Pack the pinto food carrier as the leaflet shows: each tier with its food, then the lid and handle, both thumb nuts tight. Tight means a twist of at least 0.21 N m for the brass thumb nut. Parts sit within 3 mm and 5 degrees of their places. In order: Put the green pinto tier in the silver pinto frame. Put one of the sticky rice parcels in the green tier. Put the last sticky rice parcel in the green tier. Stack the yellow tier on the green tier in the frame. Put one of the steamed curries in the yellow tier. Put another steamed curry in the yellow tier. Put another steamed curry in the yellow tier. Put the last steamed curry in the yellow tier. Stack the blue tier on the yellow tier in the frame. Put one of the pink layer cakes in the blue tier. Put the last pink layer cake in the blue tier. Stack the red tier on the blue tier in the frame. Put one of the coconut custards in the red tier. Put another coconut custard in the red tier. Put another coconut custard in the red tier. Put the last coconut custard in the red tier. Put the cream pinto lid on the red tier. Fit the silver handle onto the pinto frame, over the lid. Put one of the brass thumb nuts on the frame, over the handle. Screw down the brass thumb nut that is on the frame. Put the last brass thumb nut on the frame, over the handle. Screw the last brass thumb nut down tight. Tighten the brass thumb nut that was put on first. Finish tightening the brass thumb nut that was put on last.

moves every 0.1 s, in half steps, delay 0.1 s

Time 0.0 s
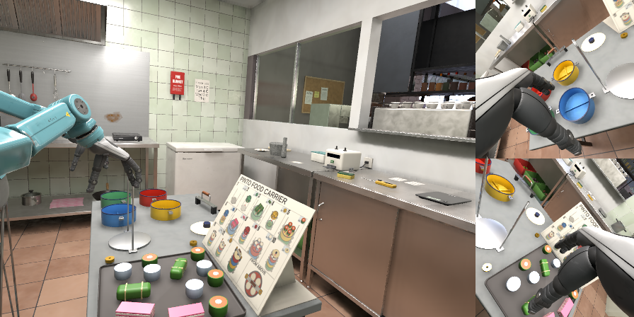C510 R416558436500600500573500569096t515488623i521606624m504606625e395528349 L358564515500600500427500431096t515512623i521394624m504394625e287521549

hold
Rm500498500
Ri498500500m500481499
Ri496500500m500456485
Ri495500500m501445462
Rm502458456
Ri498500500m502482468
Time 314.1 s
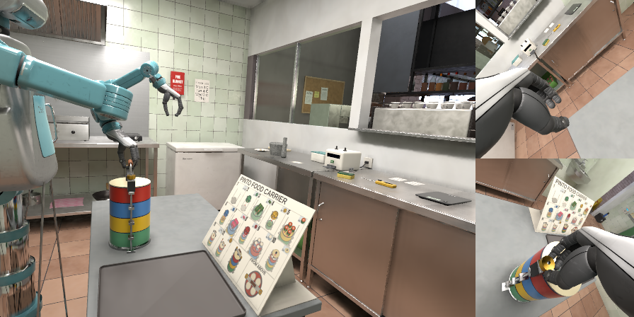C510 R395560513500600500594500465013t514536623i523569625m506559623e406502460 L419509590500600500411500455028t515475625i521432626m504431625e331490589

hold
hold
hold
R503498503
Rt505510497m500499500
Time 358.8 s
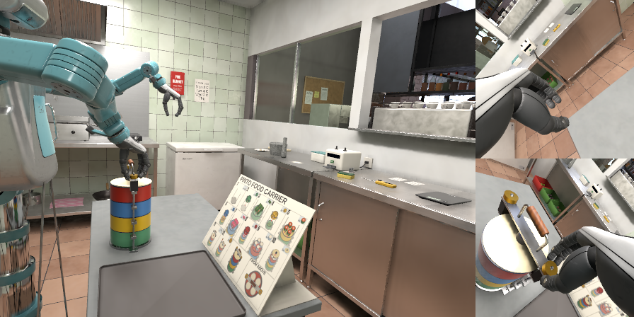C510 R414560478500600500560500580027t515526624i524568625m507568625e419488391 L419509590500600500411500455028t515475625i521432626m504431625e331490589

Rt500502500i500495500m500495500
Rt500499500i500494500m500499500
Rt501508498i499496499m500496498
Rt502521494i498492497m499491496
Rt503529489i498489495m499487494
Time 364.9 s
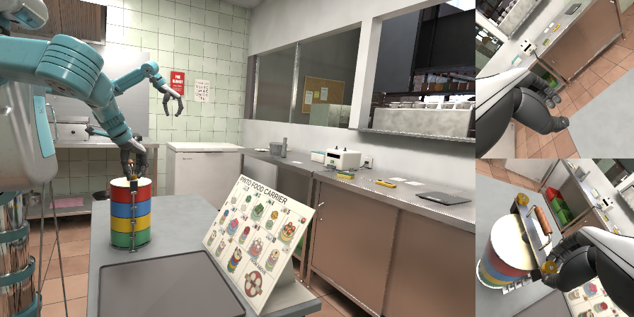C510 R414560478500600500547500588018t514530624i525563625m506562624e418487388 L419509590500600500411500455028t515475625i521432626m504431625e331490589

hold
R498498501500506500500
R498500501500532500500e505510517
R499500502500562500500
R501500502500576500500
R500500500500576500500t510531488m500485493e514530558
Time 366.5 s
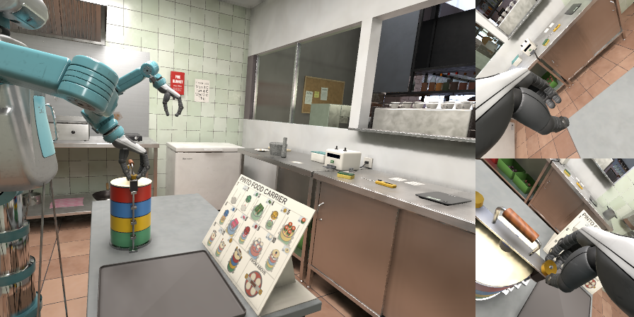C510 R414560477500600501588500548015t508531623i526562625m505560624e420494399 L419509590500600500411500455028t515475625i521432626m504431625e331490589

R500500500500500500500
Rt520531486
hold
R499500502
hold
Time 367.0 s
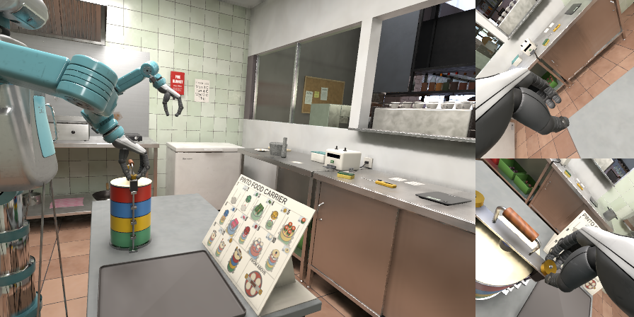C510 R414560477500600501587500549015t509531623i526563625m506560624e420494399 L419509590500600500411500455028t515475625i521432626m504431625e331490589

Rt511516495i497490496m500494497
Rt499500500i500499500m500500501
Rt500499500i500501500m500501500
Rt501499500i500502500m500501500
Rt502499500i500502500m500502499
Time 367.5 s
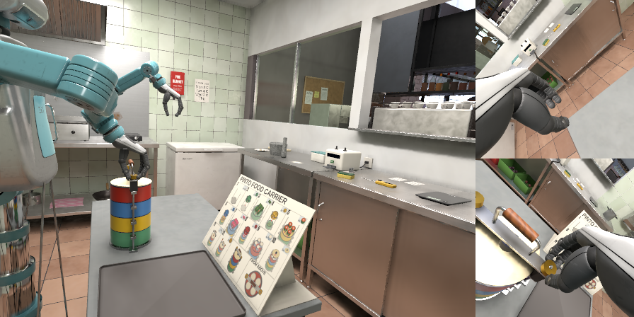C510 R415560477500600501587500548019t508529624i526564626m506561625e420494399 L419509590500600500411500455028t515475625i521432626m504431625e331490589

Rt502498500i500503500m500503500
Rt504492500i499508500m500510500
Rt506492501i498506500m501511501
Rt505494501i498503500m501507501
Rt503499501m501501501
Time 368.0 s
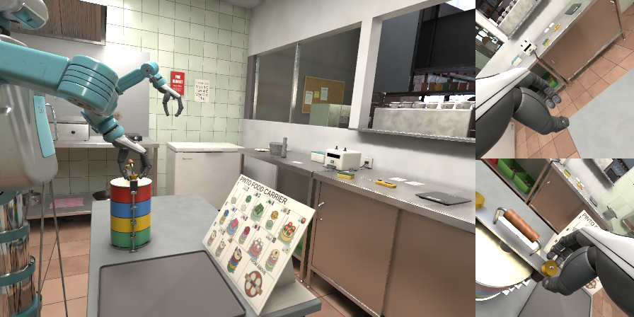C510 R414560478500600501588500548033t512523624i525571625m506570625e420494399 L419509590500600500411500455028t515475625i521432626m504431625e331490589

Rt501501500m500499500
hold
hold
R500476500i500501500m500501500
R501452502t500497500i500503500m500503500
R499448502498502501500
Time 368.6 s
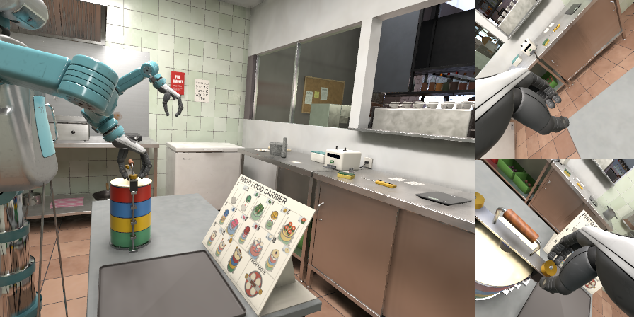C510 R414558478500600501588500548035t515522624i524571625m506572625e420493399 L419509590500600500411500455028t515475625i521432626m504431625e331490589

R498454501
R500462500t501496500i500504500m500503500
R502470499t501498500i500502500m500502500
R500476500t500495500i500505500m500505500
R500478500t500498500i500502500m500502500e501484502
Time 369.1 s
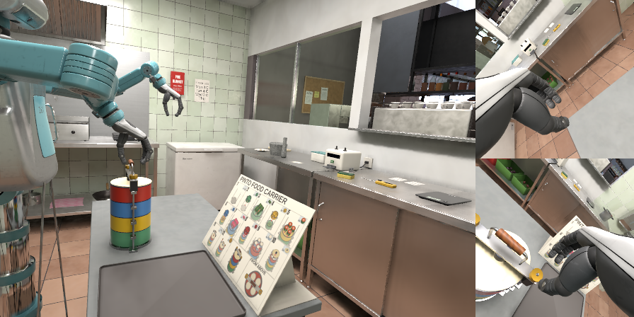C510 R414546478500600500588500548044t515518624i524576626m506576625e421487399 L419509590500600500411500455028t515475625i521432626m504431625e331490589

R500480500500502500500t500495500i500505500m500505500e502484499
R500482500t500498500i500502500m500502500e501488502
R500482500t500494500i500505500m500506500e501488502
R500484500t500498500i500502500m500502500
R500486500t500494500i500506500m500506500
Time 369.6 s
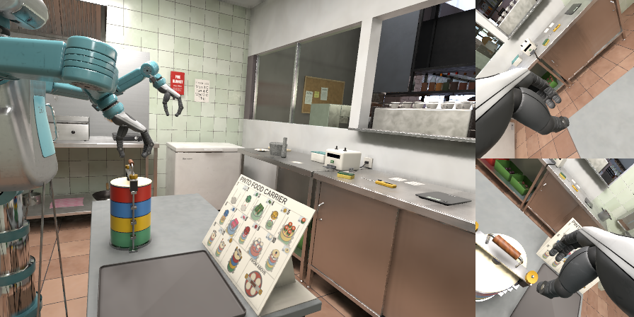C510 R414541478500600500588500547056t515512624i524582626m506583625e421483399 L419509590500600500411500455028t515475625i521432626m504431625e331490589

R500486500t500498500i500502500m500501500
R500486500500502500500t500494500i500506500m500506500
R500488500m500504500
R501492502
hold
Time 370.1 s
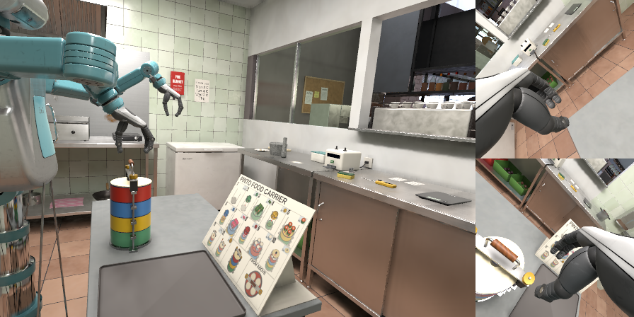C510 R414537478500600500589500546067t515506624i524588626m507588625e421482399 L419509590500600500411500455028t515475625i521432626m504431625e331490589

hold
hold
R514500475500492500500t500498500i500502500m500502500 Lt501504500i500496500m500496500
R530500452500482500500t500497500i500503500m500503500 Lt501502500i500498500m500498500
R542500433502476499500t500496500i500504500m500504500 Lt500507500i500493500m500493500
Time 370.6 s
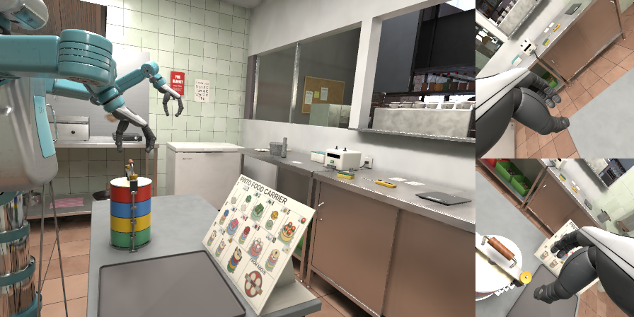C510 R416537475500600500587501550071t515504624i524590626m507590625e421482396 L419509590500600500411500455032t515476625i521430626m504430625e331490589

R546500425500472500500 Lt500502500i500499500m500499500
R548500425500470500500t500496500i500504500m500504500 Lt500506500i500494500m500494500
R550500424500472500500 Lt500501500i500499500m500499500
R550500424500472500500t500495500i500504500m500504500 Lt500507500i500493500m500493500
R550500424500472500500 Lt500501500i500499500m500499500
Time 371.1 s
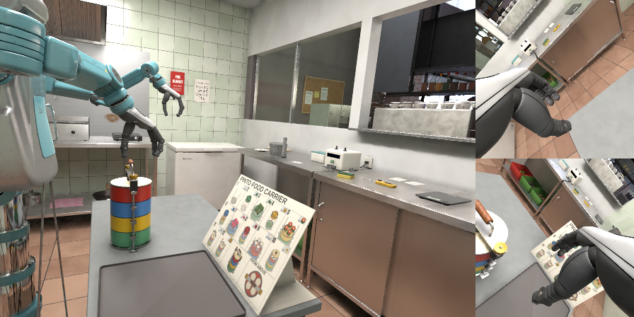C510 R429537455499600500572501570082t515499624i524596626m507595625e405482367 L419509590500600500411500455042t515482625i521424626m504424626e331490589

R543498432499474498500t500496500i499503500m500504500 Lt500506500i500494500m500494500
R535500447499478498500 Lt500510500i500490500m500491500
R521500469500488500500 Lt500511500i500489500m500489500
R508500490500496500500
hold
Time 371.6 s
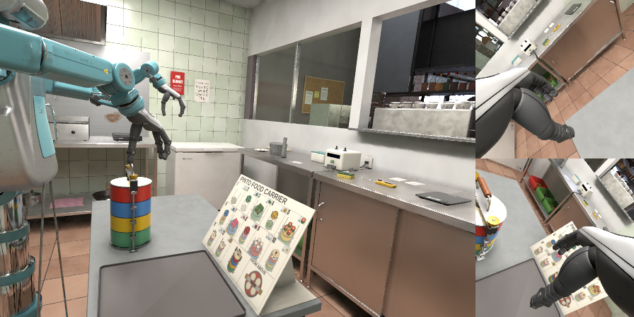C510 R437537442500600500558500581091t515494624i523599626m507600625e394482356 L419509590500600500411500455066t515493625i521412626m504412626e331490589

hold
hold
hold
hold
hold
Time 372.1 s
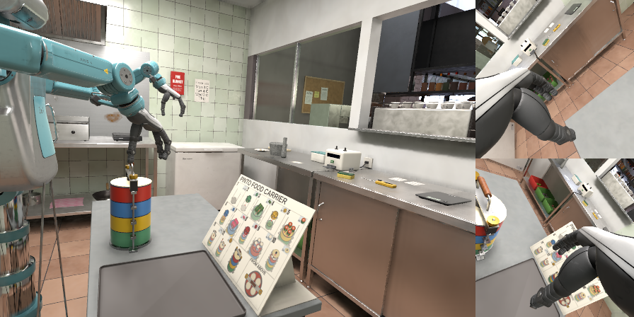C510 R437537442500600500558500581091t515494624i523599626m507600625e394482356 L419509590500600500411500455070t515495625i521411626m504411626e331490589

hold
hold
hold
hold
hold
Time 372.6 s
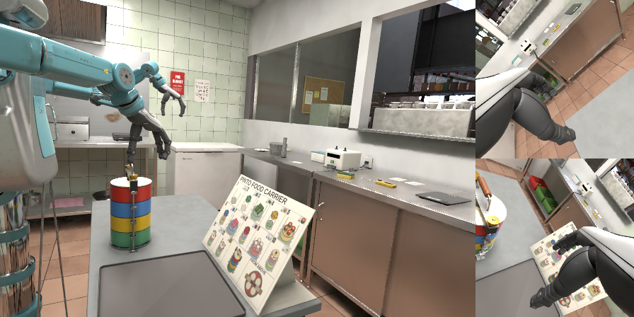C510 R437537442500600500558500581091t515494624i523599626m507600625e394482356 L419509590500600500411500455070t515495625i521411626m504411626e331490589

done
